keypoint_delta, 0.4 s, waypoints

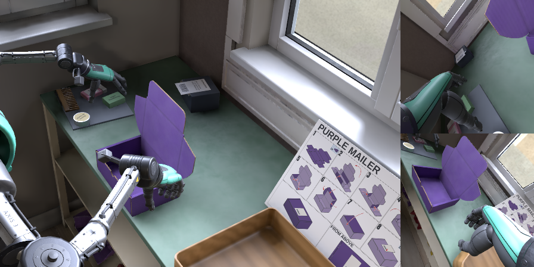R -62 949 926, 0 100 -1, 45 1 89, 40, tips 15 19 124, 21 74 125, 4 74 125, -13 75 122, -28 77 109. L -269 1040 1499, 7 98 16, -93 12 -35, 96, tips 15 12 123, 21 -105 124, 4 -106 125, -13 -107 122, -27 -101 104. Base. Camera 1141, 3 62 78, 100 -5 0

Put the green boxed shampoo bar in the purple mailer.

R500500500498500496502501505t500500500i500501500m500500500l500500500 L513517603507491427469516494t500500501i500501500m500500500r500501500l499497498 B500500500
